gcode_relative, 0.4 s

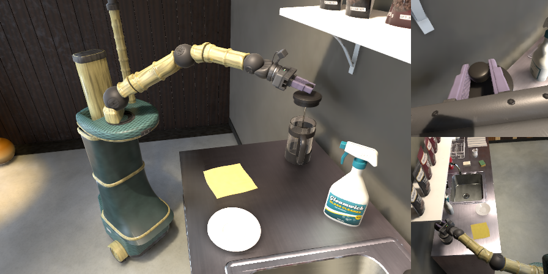R 842 317 313, 95 18 -26, 19 -98 0, 30. Camera 1159 -588 682, -57 63 -53, 75 66 -4

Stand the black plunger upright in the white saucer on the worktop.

G91 G1 X-0.1 Y0.1 Z9.0 A0.0 B0.0 C0.0 S0.0
